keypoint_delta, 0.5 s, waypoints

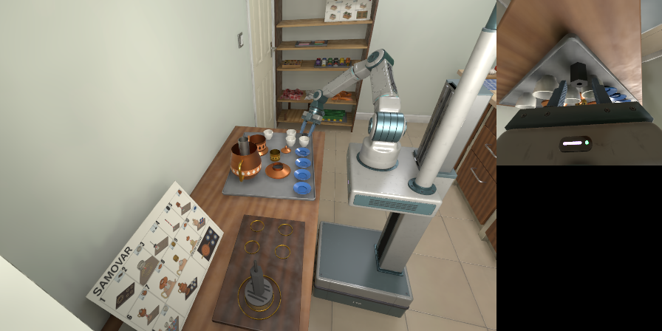R 284 774 1293, -41 82 -39, 69 0 -73, 48. Camera 827, -5 61 79, 100 8 0

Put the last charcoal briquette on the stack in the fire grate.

R496517497501499500501499500
